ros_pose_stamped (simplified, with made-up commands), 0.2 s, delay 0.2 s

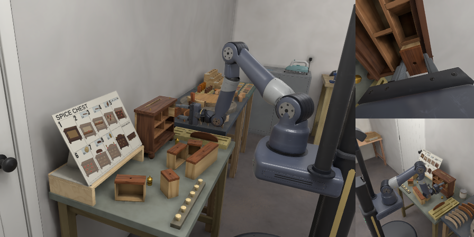R 618 -181 199, 100 -1 0, 0 0 100, 47. Base. Camera 103 1152 685, 34 -88 -35, -92 -38 5
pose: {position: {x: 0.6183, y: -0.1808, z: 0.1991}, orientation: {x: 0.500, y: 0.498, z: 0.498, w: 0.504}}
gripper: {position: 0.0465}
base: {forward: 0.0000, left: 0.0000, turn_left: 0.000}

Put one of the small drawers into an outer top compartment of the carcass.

pose: {position: {x: 0.6310, y: -0.1809, z: 0.1993}, orientation: {x: 0.501, y: 0.499, z: 0.498, w: 0.503}}
gripper: {position: 0.0573}
base: {forward: 0.0001, left: 0.0000, turn_left: 0.000}
